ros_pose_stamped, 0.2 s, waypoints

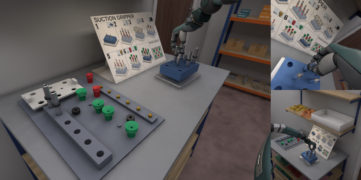R 592 -165 134, 0 0 -100, 95 -32 0, 7, tips 15 35 124, 24 58 125, 6 57 125. Base. Camera 224 507 365, 57 -62 -54, -71 -70 5
pose: {position: {x: 0.5919, y: -0.1653, z: 0.1343}, orientation: {x: -0.814, y: -0.581, z: -0.001, w: 0.000}}
gripper: {position: 0.0074}
thumb: {thumb_x: 0.0151, thumb_y: 0.0353, thumb_z: 0.1240}
index: {index_x: 0.0242, index_y: 0.0582, index_z: 0.1253}
middle: {middle_x: 0.0059, middle_y: 0.0572, middle_z: 0.1254}
base: {forward: 0.0000, left: 0.0000, turn_left: 0.000}

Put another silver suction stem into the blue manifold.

pose: {position: {x: 0.5921, y: -0.1651, z: 0.1320}, orientation: {x: -0.813, y: -0.582, z: -0.002, w: 0.001}}
gripper: {position: 0.0000}
thumb: {thumb_x: 0.0151, thumb_y: 0.0443, thumb_z: 0.1220}
index: {index_x: 0.0222, index_y: 0.0522, index_z: 0.1233}
middle: {middle_x: 0.0058, middle_y: 0.0523, middle_z: 0.1234}
